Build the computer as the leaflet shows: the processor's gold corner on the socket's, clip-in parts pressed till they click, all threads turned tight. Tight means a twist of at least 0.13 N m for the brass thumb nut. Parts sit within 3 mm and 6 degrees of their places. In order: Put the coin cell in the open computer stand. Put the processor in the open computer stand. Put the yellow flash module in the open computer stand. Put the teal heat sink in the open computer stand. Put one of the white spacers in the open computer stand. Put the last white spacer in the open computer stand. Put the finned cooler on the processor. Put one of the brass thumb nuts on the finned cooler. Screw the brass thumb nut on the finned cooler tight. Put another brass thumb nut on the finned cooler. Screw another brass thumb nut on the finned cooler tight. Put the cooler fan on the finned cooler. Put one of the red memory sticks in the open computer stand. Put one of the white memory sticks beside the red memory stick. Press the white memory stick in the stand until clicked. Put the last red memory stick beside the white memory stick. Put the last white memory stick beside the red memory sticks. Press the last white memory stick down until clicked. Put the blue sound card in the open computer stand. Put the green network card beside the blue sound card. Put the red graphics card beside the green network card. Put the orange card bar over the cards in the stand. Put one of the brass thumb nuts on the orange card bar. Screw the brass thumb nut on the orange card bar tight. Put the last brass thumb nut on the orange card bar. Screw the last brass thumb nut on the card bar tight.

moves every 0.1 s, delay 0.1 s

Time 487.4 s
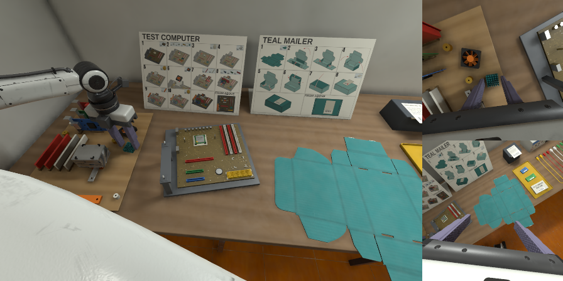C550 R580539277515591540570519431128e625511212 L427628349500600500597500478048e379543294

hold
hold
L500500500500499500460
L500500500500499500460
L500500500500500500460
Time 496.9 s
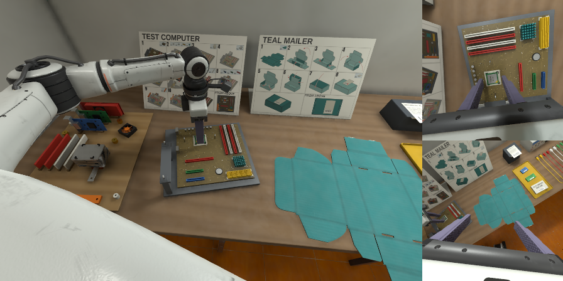C550 R580538277515591540570519431128e625511212 L490622356500600500513500401054e422550323

L501511497
L501513497
L501510499
L500506499
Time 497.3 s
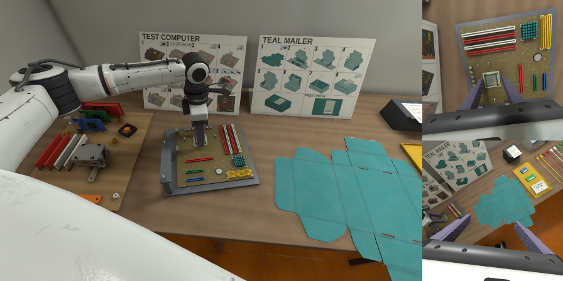C550 R580538277515591540570519431128e625511212 L490626355500600500513500401054e423552323

L500502498
L500500497
L500500497
L500500497
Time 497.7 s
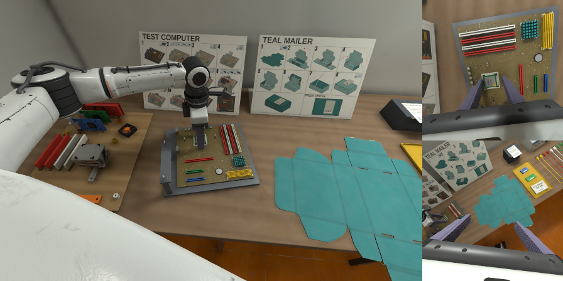C550 R580538277515591540570519431128e625511212 L490627355500600500513500401054e422553323

L501500498
hold
hold
L499500501
